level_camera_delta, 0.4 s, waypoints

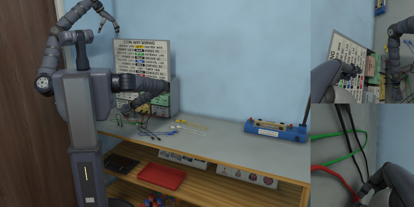R -263 822 1972, 0 71 71, -100 0 -1, 0, tips 15 36 123, 16 55 125, 7 45 63, -10 41 57, -22 41 51. L -313 149 1768, -17 97 15, -98 -15 -15, 96, tips 15 12 123, 21 -106 124, 4 -106 125, -13 -107 122, -28 -104 102. Base. Camera 1599, -1 35 94, 100 3 0

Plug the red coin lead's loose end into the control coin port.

R501501500500500500501t500503499i500497499m500500500r500500500l501499500 L500500500500500500500t500500500i500500500m500500500 B500500500
